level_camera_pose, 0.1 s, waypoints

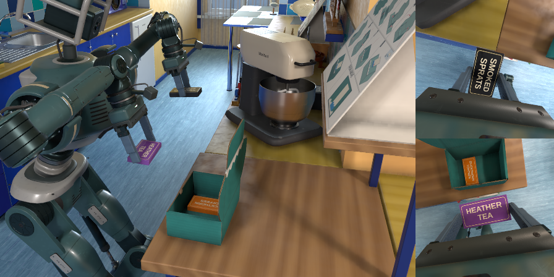R -156 470 947, 32 94 -6, -20 0 -98, 103. L -73 458 1358, 26 96 -6, -22 0 -98, 56. Base. Camera 658, 0 42 91, 100 -1 0
R461618487532594494480500402103 L482615590526596494478500402056 B500500500

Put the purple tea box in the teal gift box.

R461618487532594493480500402101 L482615590526596494478500402050 B498454499
